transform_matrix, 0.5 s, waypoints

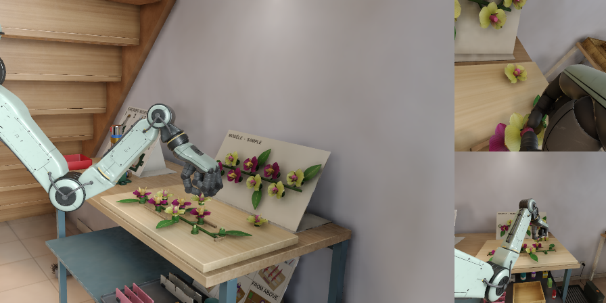R 683 -135 107, 0 0 -100, 86 -52 0, 1, tips 22 41 129, 24 67 131, 8 54 76, -13 52 67. Camera 424 -1309 481, 26 95 -19, 96 -26 5
matrix: 0.515 0.857 0.004 0.683 0.857 -0.515 0.001 -0.135 0.003 0.002 -1.000 0.107; gripper: 0.001; thumb: 0.022 0.041 0.129; index: 0.024 0.067 0.131; middle: 0.008 0.054 0.076; ring: -0.013 0.052 0.067

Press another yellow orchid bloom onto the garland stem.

matrix: 0.520 0.854 0.002 0.654 0.854 -0.520 0.001 -0.201 0.002 0.001 -1.000 0.096; gripper: 0.000; thumb: 0.023 0.047 0.126; index: 0.026 0.061 0.127; middle: 0.008 0.053 0.077
